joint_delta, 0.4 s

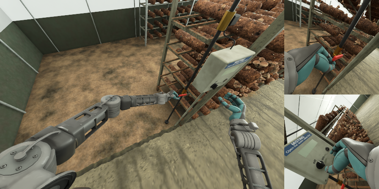R joints 40 30 -39 82 -151 10 -74, 748 -130 1045, 47 88 0, 88 -47 0, 50, tips 15 14 124, 21 79 125, 4 79 125, -12 80 122. L joints 58 20 -79 52 16 -17 125, 771 87 808, 39 -71 -59, -86 -50 4, 0, tips 15 -42 123, 22 -53 127, 4 -49 125, -12 -50 122. Torso joints 332. Base. Camera 217 46 1487, 46 37 -81, 62 -78 0

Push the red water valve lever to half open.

R502501498497502498500501t500500500i500500500m500500500r500500500 L562503443520591466469500t499498500i500504499m500501500r500499500 T501 B500500500
